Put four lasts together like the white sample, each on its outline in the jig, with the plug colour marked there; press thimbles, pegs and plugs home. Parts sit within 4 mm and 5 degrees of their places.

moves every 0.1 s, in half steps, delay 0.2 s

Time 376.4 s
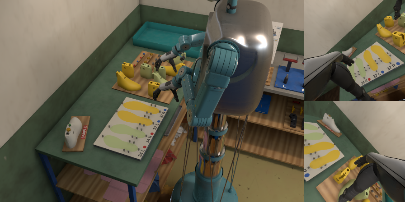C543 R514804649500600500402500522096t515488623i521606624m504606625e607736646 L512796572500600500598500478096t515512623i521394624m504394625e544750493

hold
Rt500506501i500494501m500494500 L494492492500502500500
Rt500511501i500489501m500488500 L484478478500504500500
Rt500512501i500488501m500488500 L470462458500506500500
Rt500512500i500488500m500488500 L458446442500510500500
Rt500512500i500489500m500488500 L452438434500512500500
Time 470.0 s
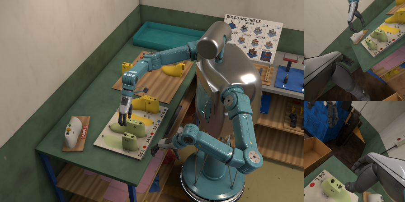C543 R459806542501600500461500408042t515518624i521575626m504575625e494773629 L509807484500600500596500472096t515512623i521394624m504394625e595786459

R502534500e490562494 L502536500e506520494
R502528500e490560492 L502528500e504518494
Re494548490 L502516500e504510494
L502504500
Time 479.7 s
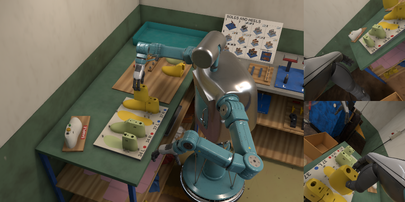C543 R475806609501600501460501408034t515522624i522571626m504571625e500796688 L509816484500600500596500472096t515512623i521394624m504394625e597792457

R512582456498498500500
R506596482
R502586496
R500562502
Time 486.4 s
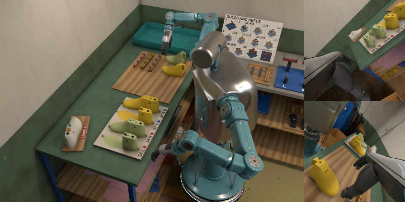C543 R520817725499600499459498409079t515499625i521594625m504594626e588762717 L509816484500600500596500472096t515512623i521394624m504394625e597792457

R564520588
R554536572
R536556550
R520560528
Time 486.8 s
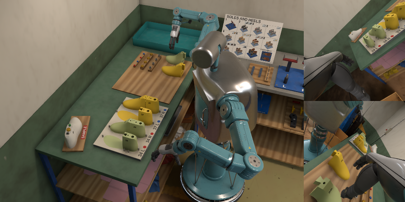C543 R534820744499600499459498409079t515499625i521594625m504594626e589764718 L509816484500600500596500472096t515512623i521394624m504394625e597792457

R508550512
R502532504
R500514500
R498504500
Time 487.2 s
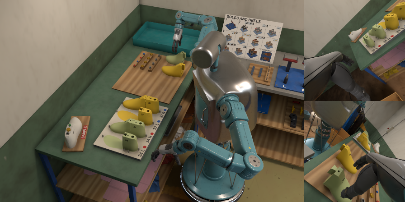C543 R538831749499600499459499409079t515499625i521594625m504594626e587770720 L509816484500600500596500472096t515512623i521394624m504394625e597792457

hold
hold
hold
R500520500
R498542500502500500500
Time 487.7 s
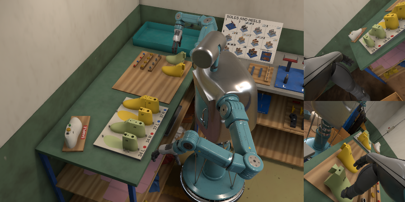C543 R538832749500600499459499409079t515499625i521594625m504594626e586770720 L509816484500600500596500472096t515512623i521394624m504394625e597792457

R498562500
R500570500
R500570500
R500562500e484522508
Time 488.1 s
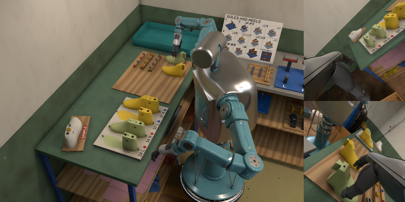C543 R538842749500600500459500409079t515499625i521594625m504594626e586774721 L509816484500600500596500472096t515512623i521394624m504394625e597792457

R500546500
R500530500
R500516500
hold
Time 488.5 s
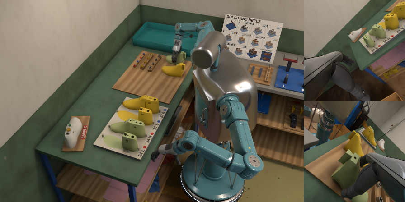C543 R537853749500600500459500409079t515499625i521594625m504594626e583779722 L509816484500600500596500472096t515512623i521394624m504394625e597792457

hold
Rt500502500i500496500m500498500
Rt500508500i500491500m500492500
Rt500511500i500487500m500488500
Rt500511499i500487500m500501499
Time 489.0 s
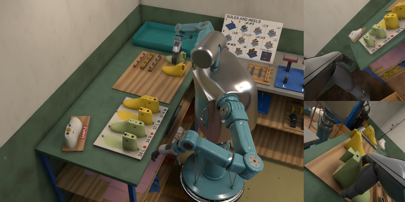C543 R537855749500600500459500409079t515499625i521594625m504594626e583780722 L509816484500600500596500472096t515512623i521394624m504394625e597792457

Rt500499500i500499500m500500499
Rt501514500i500492500m500495499
Rt502530497i499482498m500488499
Rt503541492i499475496m500486498
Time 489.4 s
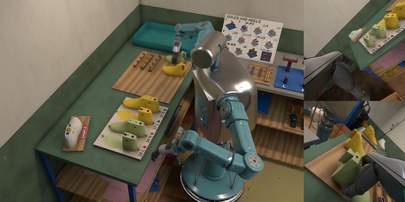C543 R537855749500600500459500409067t515505624i521585625m504589625e583780722 L509816484500600500596500472096t515512623i521394624m504394625e597792457

Ri499475496
Rt502541491i500473495m501485497
hold
hold
R500500500
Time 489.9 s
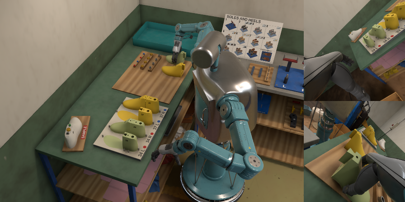C543 R538855749500600500459500409062t516508625i521584625m504586625e583780722 L509816484500600500596500472096t515512623i521394624m504394625e597792457

R500496500
R500478500
R500452500
R500422500
